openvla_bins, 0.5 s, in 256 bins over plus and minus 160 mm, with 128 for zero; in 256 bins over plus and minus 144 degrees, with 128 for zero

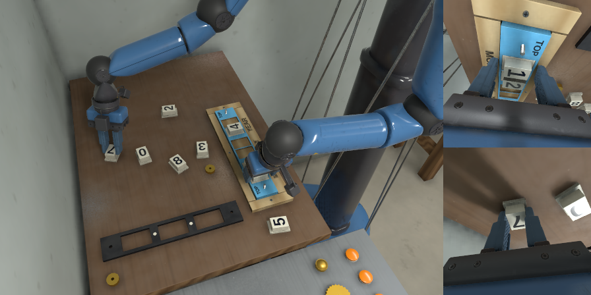R -305 2 1014, -4 85 52, 99 11 -10, 27. L 97 66 934, -12 36 92, -95 24 -22, 60. Base. Camera 782, 0 -67 -75

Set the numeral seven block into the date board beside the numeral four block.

149 113 114 129 129 134 49 137 139 92 124 128 130 163 128 128 128
